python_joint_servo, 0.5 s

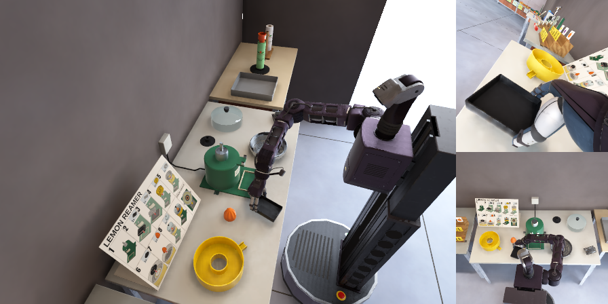R joints 82 11 -107 92 86 -34 8, 416 153 812, -16 5 -99, 25 97 1, 74, tips 12 -3 104, 20 84 105, 6 85 105, -8 34 49, -18 33 45. Torso joints 611. Base. Camera 284 831 1823, 26 -65 -72, -93 -36 -2
arm.servo_j([1.427, 0.193, -1.865, 1.600, 1.504, -0.588, 0.139])
arm.gripper.move(0.074)
arm.move_thumb(0.012, -0.003, 0.104)
arm.move_index(0.020, 0.084, 0.105)
arm.move_middle(0.006, 0.085, 0.105)
arm.move_ring(-0.008, 0.034, 0.049)
arm.move_little(-0.018, 0.033, 0.045)
torso.move(0.611)
base.move(0.000, 0.000, 0.000)

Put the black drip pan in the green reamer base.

arm.servo_j([1.456, 0.247, -1.908, 1.698, 1.363, -0.560, 0.353])
arm.gripper.move(0.060)
arm.move_thumb(0.015, 0.028, 0.103)
arm.move_index(0.019, 0.067, 0.107)
arm.move_middle(0.005, 0.070, 0.105)
arm.move_ring(-0.009, 0.036, 0.047)
arm.move_little(-0.018, 0.035, 0.043)
